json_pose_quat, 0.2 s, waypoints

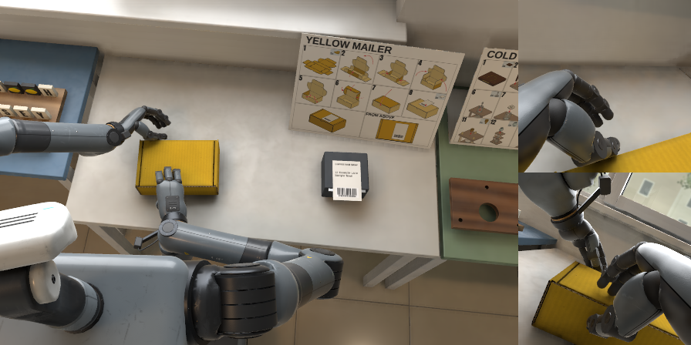R 424 17 75, 55 28 -79, 82 -1 57, 38, tips 17 20 124, 26 74 125, 6 74 125, -15 74 121. L 599 33 67, 0 -70 -71, -100 1 0, 24, tips 17 -27 123, 25 -67 124, 6 -67 124, -14 -68 121. Base. Camera -20 -242 1298, 37 0 -93, 2 -100 1
{"right": {"position": [0.424, 0.017, 0.075], "rotation": [0.114, 0.643, 0.693, 0.306], "gripper": 0.038, "thumb": [0.017, 0.020, 0.124], "index": [0.026, 0.074, 0.125], "middle": [0.006, 0.074, 0.125], "ring": [-0.015, 0.074, 0.121]}, "left": {"position": [0.599, 0.033, 0.067], "rotation": [0.269, 0.652, -0.656, 0.268], "gripper": 0.024, "thumb": [0.017, -0.027, 0.123], "index": [0.025, -0.067, 0.124], "middle": [0.006, -0.067, 0.124], "ring": [-0.014, -0.068, 0.121]}, "base": [0.000, 0.000, 0.000]}

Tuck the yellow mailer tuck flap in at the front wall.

{"right": {"position": [0.423, 0.017, 0.070], "rotation": [0.113, 0.644, 0.693, 0.305], "index": [0.027, 0.074, 0.125], "ring": [-0.015, 0.072, 0.120]}, "left": {"position": [0.598, 0.033, 0.065], "rotation": [0.269, 0.652, -0.656, 0.269], "gripper": 0.025, "thumb": [0.015, -0.025, 0.123]}}
